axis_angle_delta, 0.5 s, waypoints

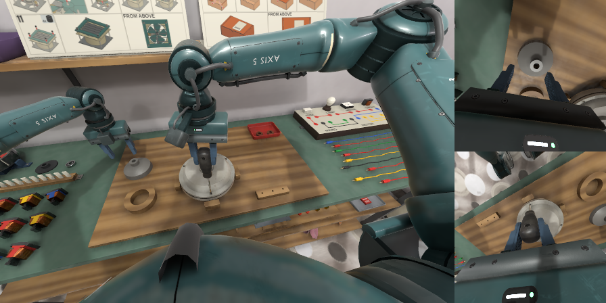R 371 -20 240, -1 0 -100, 24 97 0, 31. L 583 274 120, 1 0 -100, 9 -100 0, 64. Base. Camera 109 -18 517, 70 -16 -70, -22 -98 0

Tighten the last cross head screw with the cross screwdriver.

right position: 0.0 0.0 -0.2; rotation: 0.00 0.00 1.00 4.8; gripper: 2.2
left position: 0.1 -1.0 -2.0; gripper: 4.8
